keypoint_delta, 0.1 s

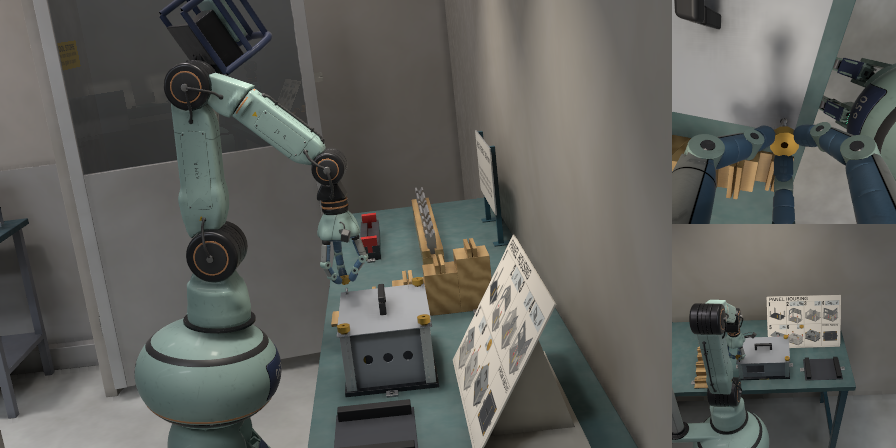R -62 602 1912, 0 100 0, -94 0 33, 19, tips 0 -18 146, 16 9 146, -15 8 146. Base. Camera 1636, -3 24 97, 99 13 0

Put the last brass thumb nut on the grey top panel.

R502504498485500503512500493t500511495i484491491m515492492
